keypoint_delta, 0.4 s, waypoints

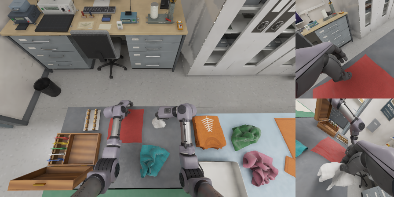R 78 769 201, -24 97 2, -97 -24 9, 0, tips 14 36 125, 21 50 125, 5 50 126, -12 43 55, -28 40 51. L -140 875 303, 28 96 -7, -22 -1 -98, 40, tips 15 -19 124, 23 -74 125, 5 -74 125, -11 -40 67, -27 -38 59. Base. Camera 1737, 0 91 41, 100 0 0

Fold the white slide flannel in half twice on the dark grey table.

R510499496504502499504502501t504532486i499483492m500484491r500499501l500499501 L500500501499499494501500503t501499500i500500500m500500500r500500499l500500499 B500500500
